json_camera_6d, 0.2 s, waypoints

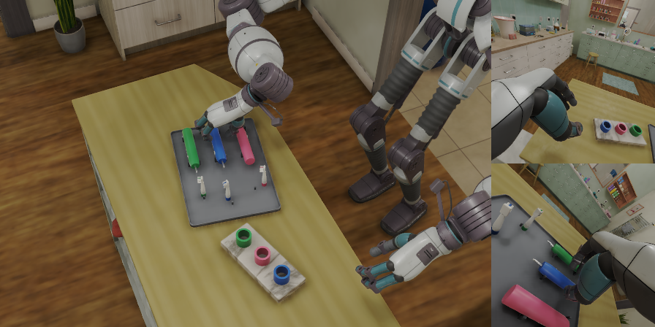R -75 -85 1967, -17 42 89, -97 11 -24, 39, tips 21 28 153, 30 87 154, 6 88 154. L 274 215 1510, -57 21 80, 52 -66 54, 39, tips 21 -28 153, 30 -87 154, 6 -87 154. Camera 1537, -1 -64 -77
{"right": {"position": [-0.075, -0.085, 1.967], "rotation": [0.194, 0.901, -0.389, -0.966, 0.105, -0.237], "gripper": 0.039, "thumb": [0.021, 0.028, 0.153], "index": [0.030, 0.087, 0.154], "middle": [0.006, 0.088, 0.154]}, "left": {"position": [0.274, 0.215, 1.510], "rotation": [-0.639, -0.722, -0.264, 0.519, -0.659, 0.545], "gripper": 0.039, "thumb": [0.021, -0.028, 0.153], "index": [0.030, -0.087, 0.154], "middle": [0.006, -0.087, 0.154]}}

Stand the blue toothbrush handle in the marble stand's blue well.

{"right": {"position": [-0.076, -0.080, 1.973], "rotation": [0.194, 0.900, -0.390, -0.966, 0.106, -0.236], "gripper": 0.039, "thumb": [0.021, 0.028, 0.153], "index": [0.030, 0.087, 0.154], "middle": [0.006, 0.088, 0.155]}, "left": {"position": [0.273, 0.215, 1.510], "rotation": [-0.639, -0.722, -0.264, 0.519, -0.659, 0.545], "gripper": 0.039, "thumb": [0.021, -0.028, 0.153], "index": [0.030, -0.087, 0.154], "middle": [0.006, -0.088, 0.154]}}
